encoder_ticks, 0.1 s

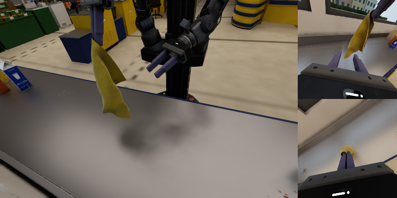R joints -44 45 -44 46 4 78 30, 671 -74 1187, 41 -4 -91, -31 -95 -9, 2. L joints 10 9 12 129 120 21 -156, 593 80 1057, 75 -52 -40, -57 -82 0, 45. Torso joints 541. Camera 1010 270 1329, -65 -36 -67, -40 91 -10
1546,2564,1542,2567,2088,2941,2387,2,2159,2149,2183,3513,3411,2287,268,45,541

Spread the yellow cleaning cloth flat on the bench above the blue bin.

1553,2568,1544,2556,2095,2949,2396,0,2159,2149,2183,3513,3410,2287,269,45,541
